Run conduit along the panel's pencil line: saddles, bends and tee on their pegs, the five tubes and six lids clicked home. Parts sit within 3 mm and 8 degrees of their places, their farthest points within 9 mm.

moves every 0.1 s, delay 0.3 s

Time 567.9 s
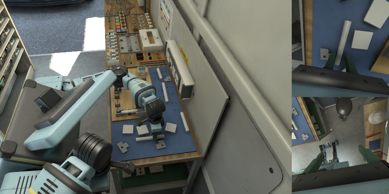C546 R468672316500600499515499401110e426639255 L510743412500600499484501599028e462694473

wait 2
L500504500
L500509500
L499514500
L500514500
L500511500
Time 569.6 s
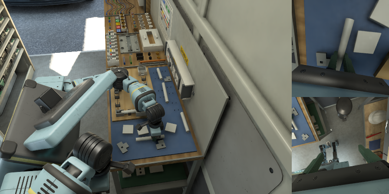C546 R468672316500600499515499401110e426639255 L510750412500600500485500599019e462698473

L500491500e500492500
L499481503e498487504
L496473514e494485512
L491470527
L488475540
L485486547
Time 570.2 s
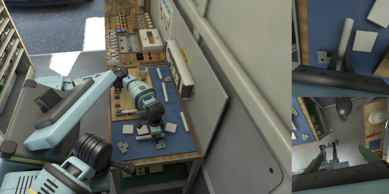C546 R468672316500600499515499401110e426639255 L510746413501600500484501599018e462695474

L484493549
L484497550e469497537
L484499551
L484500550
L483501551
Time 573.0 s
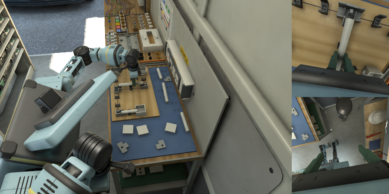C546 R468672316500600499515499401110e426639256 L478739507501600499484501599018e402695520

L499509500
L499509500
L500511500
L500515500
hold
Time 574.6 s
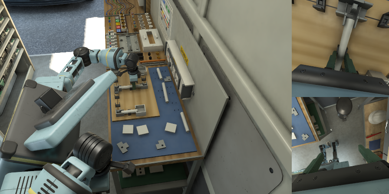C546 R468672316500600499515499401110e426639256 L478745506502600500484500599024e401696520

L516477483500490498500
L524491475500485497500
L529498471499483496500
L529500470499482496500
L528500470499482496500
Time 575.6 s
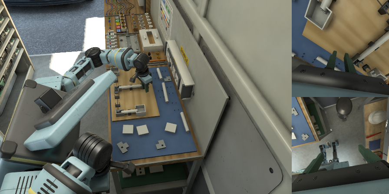C546 R468672316500600499515499401110e426639256 L499731485512599501442506581024e421692514

L528500470497482495500
L528499470497482495500
L528499470497482495500
L528499470497482496500
L528499470497482496500e524496475
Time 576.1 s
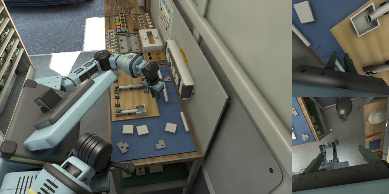C546 R468672316500600499515499401110e426639255 L515731468519598502419514557024e436691505

L528499470496483495500e522496475
L529499471496483494500e521499474
L529500470496482495500e522500470
L528500470495483495500e520500470
L528499470495483495500
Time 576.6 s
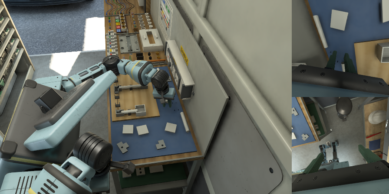C546 R468672316500600499515499401110e426639256 L531730452526596503406524525024e450690492

L528503472495484495500
L527509475496486496500
L522519485497491497500
L515528496
L510525502
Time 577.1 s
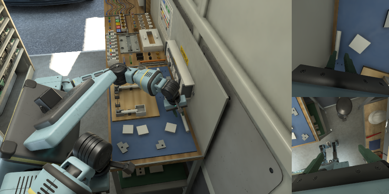C546 R468672316500600499515499401110e426639255 L547731436533594504406533492024e462691474

L506516502
L502507500
hold
hold
hold
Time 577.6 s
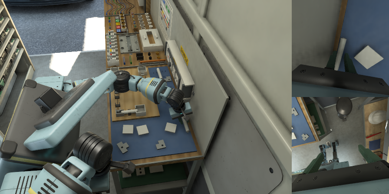C546 R468672316500600499515499401110e426639255 L553742434534594504407534486024e465696466

hold
L502504501500499500500
L503508501
L504512501
L505513501
L504511500
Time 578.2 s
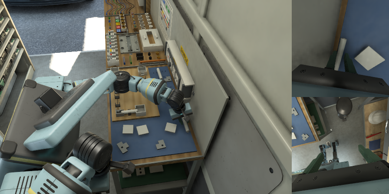C546 R468672316500600499515499401110e426639255 L554744434534594504407534485024e466697466

L502507500
L501503500
hold
hold
L500500500500500500485
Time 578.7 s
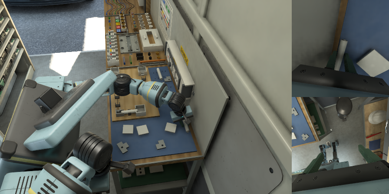C546 R468672316500600499515499401110e426639255 L556749435534594504407534485024e466700463

hold
hold
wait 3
L497492500
L493482501e497488510
L483472505e494483521
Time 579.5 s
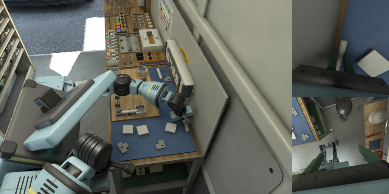C546 R468672316500600499515499401110e426639255 L556749435534594504407534485018e466700463

L474468510500500501500e489483530
L466473519499500503500
L460482527499500504500
L458489532499500504500
L458494534499500505500
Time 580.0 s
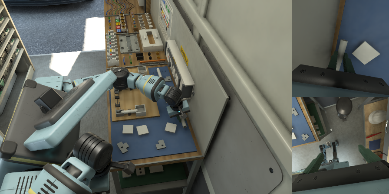C546 R468672316500600499515499401110e426639255 L549738437534594505407535486018e463694472

L458498534500500505500
L458500535500500505500e468499535
L458501535499500505500e466500533
L458500535499500505500e465500530
L458501535499500505500e461501529
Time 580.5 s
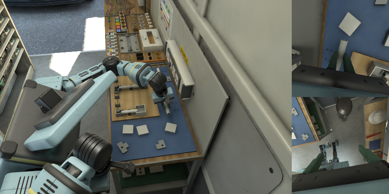C546 R468672316500600499515499401110e426639256 L526732453528596504405528485018e448693494

L459499535499500505500
L458500536500499505500
L459500534500499504500
L458500535499500504500
L459500535499500505500
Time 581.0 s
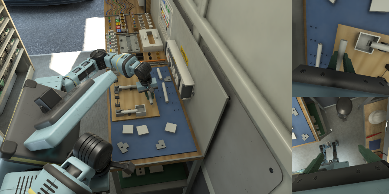C546 R468672316500600499515499401110e426639255 L503732472520598502403520485018e427693511

L459500535500500505500
L459500534500500505500
L459499534499500504500
L459499534499500504500
L459500535500500505500
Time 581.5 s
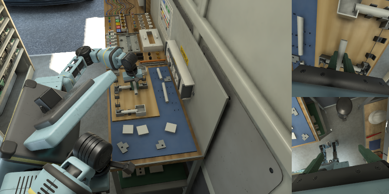C546 R468672316500600499515499401110e426639255 L480732491512599502402512484018e403694520

L460500534500500505500
L465500530499499504500
L470502525500499503500
L480505517500500502500
L490507508
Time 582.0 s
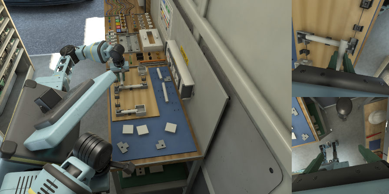C546 R468672316500600499515499401110e426639255 L457732510504600500401504484018e380694521

L497505503
hold
hold
hold
hold
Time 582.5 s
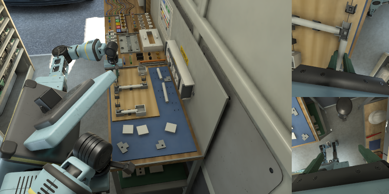C546 R468672316500600499515499401110e426639255 L447734518501600499401501484018e371694520

L500504500
L500508501
L500513501
L500516500
L499516500
L499513500e499504500
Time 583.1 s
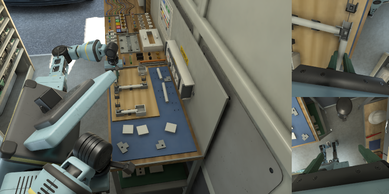C546 R468672316500600499515499401110e426639255 L447737518501600500401501484018e371694520

L500511500
L500510500
L500511500
L499514500
L499515500
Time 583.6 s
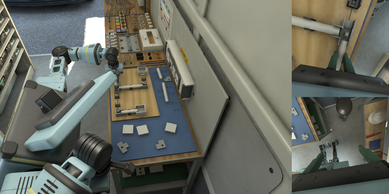C546 R468672316500600499515499401110e426640256 L447744518501600500401501484018e370695520

hold
hold
L500508500500500501500
L500502500500500500510
L500501500500500500506
hold
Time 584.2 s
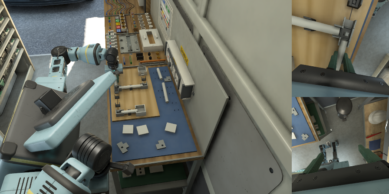C546 R468672315500600499515499401110e426640256 L447744518503600500401503484018e369695519

hold
L500497500
L501491500
L504484501
L519482505500500497500
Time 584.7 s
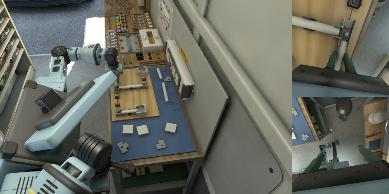C546 R468672316500600499515499401110e426640256 L447745518503600500401503484024e369695519

L536485511501500495500
L546492514501499494500
L551497515501499494500e538499502
Re500497500 L551499516502500493500e538497500
L552500516502500493500
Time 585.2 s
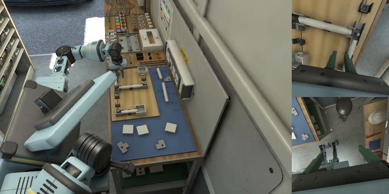C546 R468672316500600499515499401110e426640256 L458737521508600501402508484024e376695521

L551499516502499493500
L552499515501499492500
L551499516501500492500
L551499516502500493500e540499489
L552500515502499493500e544496486
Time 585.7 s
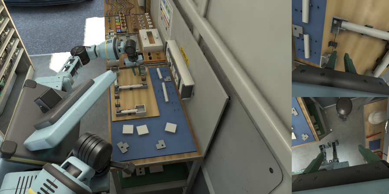C546 R468672316500600499515499401110e426639256 L486736530520598503404520482024e398695521

L550501515502499493500
L541509513502500494500
L530516509501500496500
L518516506
L508512502
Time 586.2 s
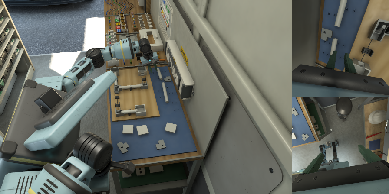C546 R468672316500600499515499401110e426639256 L514736538532595505407532482024e421694514

L502507501
hold
hold
hold
hold
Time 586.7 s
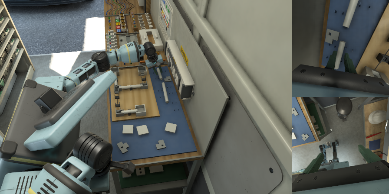C546 R468672316500600499515499401110e426639256 L521742541534594505408535482024e430697509

L501504500
L503509501
L505512501
L505513501
L504511500
L502507500
L501503500
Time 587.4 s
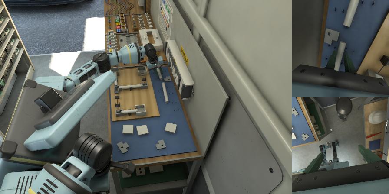C546 R468672316500600499515499401110e426639256 L522746541534594506408535482024e432698508

hold
hold
L501500500500500500485
hold
L500500500
hold
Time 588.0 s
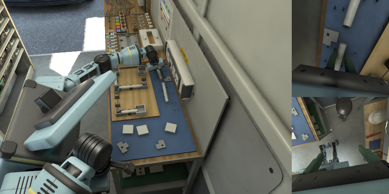C546 R468672316500600499515499401110e426639256 L523749541534594506408535482024e433700507

hold
hold
L500493500
L499484499
L493474496500500502500
L486468491500500505500
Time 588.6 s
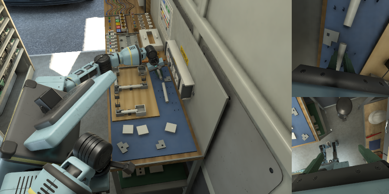C546 R468672316500600499515499401110e426639256 L523749541534594506408535482018e434700507

L475472484499500509500
L465480478498501512500e482486512
L460487476497501514500
L459493475497501515500
L464498478497501514500
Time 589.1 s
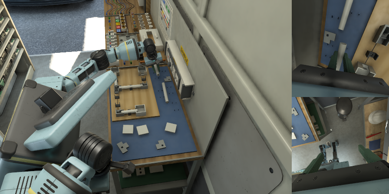C546 R468672316500600499515499401110e426639256 L515735536525597505405526482018e429694510

L471502482497501511500
L482505488498501507500
L491507495
L497506498
L499502499500500501500
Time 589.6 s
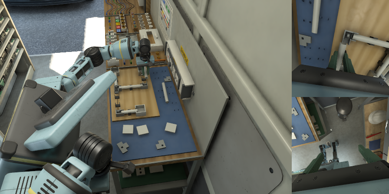C546 R468672316500600499515499401110e426639256 L496732524503600500401503484018e420692515

hold
L500500500
hold
hold
hold
L500504501
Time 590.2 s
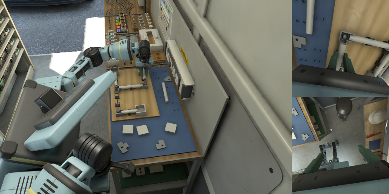C546 R468672316500600499515499401110e426639256 L495734523501600500401501484018e419692515

L499508501
L499514501
L500517500
L500517500
L500513500
L500512500
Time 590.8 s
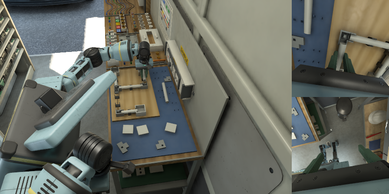C546 R468672316500600499515499401110e426639256 L495738523501600500401501484018e418694515

L500512500
L500513500
L500518500
L499519500
L499519500499500501500
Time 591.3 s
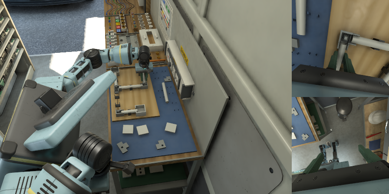C546 R468672316500600499515499401110e426639256 L495744523501600500401501484018e418696515

hold
hold
L500510500500500501500e501500500
L500503500500500500510e498496501
L500501500500500500506
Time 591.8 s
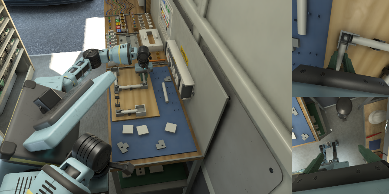C546 R468672315500600499515499401110e426639256 L495744523503600500401503484018e417696516

hold
hold
L500497500
L500490500
L502482497500500499504
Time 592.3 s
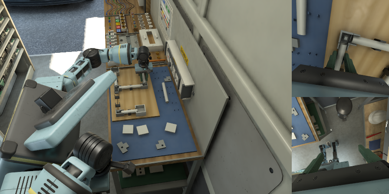C546 R468672316500600499515499401110e426639256 L495745523503600500401503484024e416695516

L513479484500501496500
L524480470501502493500
L531487461501503491500
L535494458501503490500
L539498459501503490500e521499489
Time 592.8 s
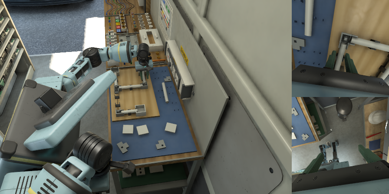C546 R468672316500600499515499401110e426639256 L497738521506600500401506484028e417694516

L541499465501502491500e527498485
L539503481501501495500e529500482
L535508496500501498500e529502481
L522512502e516504488
L509511502
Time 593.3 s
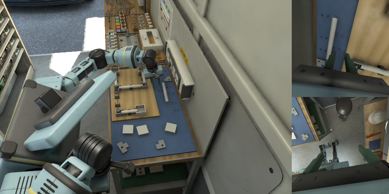C546 R468672316500600499515499401110e426639256 L517734500523597502403523489028e429693510

L502506502
hold
L500501500
hold
hold
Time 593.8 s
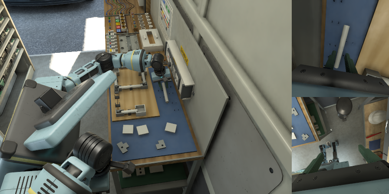C546 R468672316500600499515499401110e426639256 L527738499525597502404525490028e437694504

hold
L500504500
L502510500
L504518500
L506523500
L505520500
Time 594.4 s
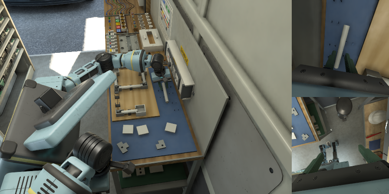C546 R468672316500600499515499401110e426639256 L527739499525597502404525490028e437695504

L503514501
L501507501
hold
L500500500500500500481
hold
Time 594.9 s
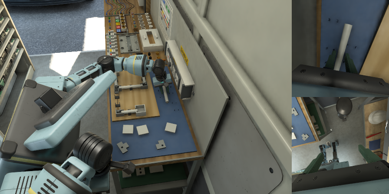C546 R468672316500600499515499401110e426639256 L530749499525597502404525490028e439699503

hold
hold
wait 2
L501497500
L501493500
L498489499
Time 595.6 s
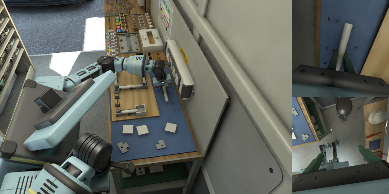C546 R468672316500600499515499401110e426639256 L530749499525597502404525490018e439699503

L493486498
L491479499
L489473499500500501500
L477476493500500502500e485488511
L462485488499499504500e475491517
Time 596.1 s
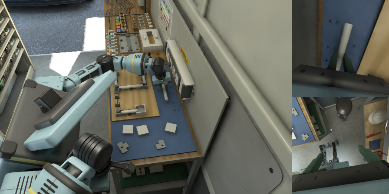C546 R468672316500600499515499401110e426639256 L528744499525597502404525490018e438698504

L454493487499499505500e469496519
L451499486499499505500e469499518
L451500485499499505500
L451499485499498505500
L450499485499498506500
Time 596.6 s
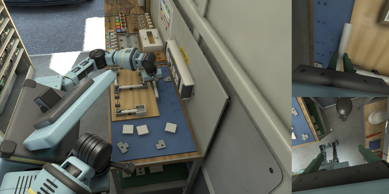C546 R468672316500600499515499401110e426639255 L510735494520598502403520489018e427693511

L450501485499499506500
L450501485499499505500
L450500485499499505500
L451500485499499506500
L453500485499499506500
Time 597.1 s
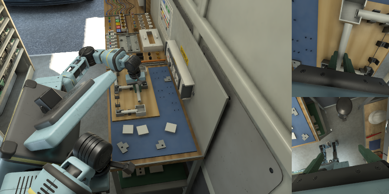C546 R468672316500600499515499401110e426639256 L483735485511599501402511486018e411694518

L459501487499499505500
L465503490499499504500
L478505493
L489507496
hold
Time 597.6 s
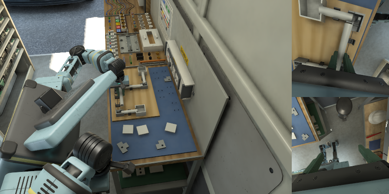C546 R468672316500600499515499401110e426639256 L459735478503600500401503484018e396694521

hold
L500500500
hold
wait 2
L500504500500500501500
L499508500
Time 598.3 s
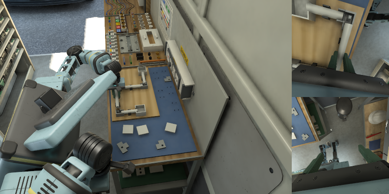C546 R468672316500600499515499401110e426639256 L454737476501600500401501484018e392695521

L500512501
L500514501
L500512500
L500509500
L500508500
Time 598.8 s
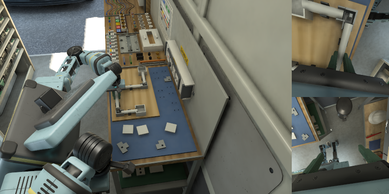C546 R468672316500600499515499401110e426639256 L454741476500600500401500484018e392695521

L500509500
L500510500
L499513500
L499514500
hold
